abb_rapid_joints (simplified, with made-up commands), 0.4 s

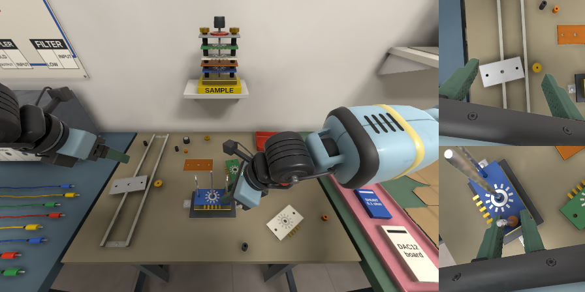R joints 135 33 -110 123 -100 46 24, 440 -21 62, 18 46 -87, 94 -34 1, 24. L joints 148 70 -106 129 -99 70 48, 490 280 160, 48 -13 -87, -25 -97 0, 86. Torso joints 348. Base. Head 0 43. Camera 217 0 444, 73 0 -68, 0 -100 0
T_ROB_R: MoveAbsJ [134.9,33.2,-110.0,123.5,-99.7,45.8,24.2], v10, fine, tool0;
T_ROB_R: g_MoveTo 23.7;
T_ROB_L: MoveAbsJ [147.8,69.6,-105.8,129.5,-98.6,70.3,47.6], v10, fine, tool0;
T_ROB_L: g_MoveTo 86.3;
Set_torso [347.9];
Set_base [0.0,0.0,0.0];
Set_head [0.1,42.9];

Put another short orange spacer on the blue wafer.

T_ROB_R: MoveAbsJ [139.5,44.7,-108.8,130.1,-98.0,50.6,28.3], v200, fine, tool0;
T_ROB_L: MoveAbsJ [142.1,59.7,-106.4,123.6,-103.7,66.4,53.2], v150, fine, tool0;
T_ROB_L: g_MoveTo 28.5;
Set_base [-0.1,0.0,0.0];
Set_head [0.1,42.8];
